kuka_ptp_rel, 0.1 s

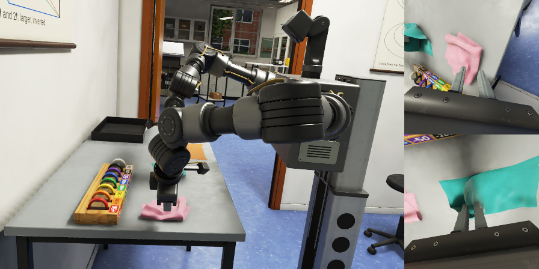R joints 110 -3 -116 92 -62 19 -6, 503 -1 69, 0 0 -100, 19 -98 0, 12. L joints 111 63 -123 110 -47 25 -34, 475 319 70, 3 -55 -84, -6 84 -55, 27. Torso joints 691. Base. Camera 406 1113 464, -1 -97 -25, -100 -1 9

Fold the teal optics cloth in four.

R: PTP_REL {A1 -0.40, A2 -0.51, A3 -0.07, A4 -0.46, A5 0.08, A6 -0.20, A7 0.10}
R: GRIP(6.1)
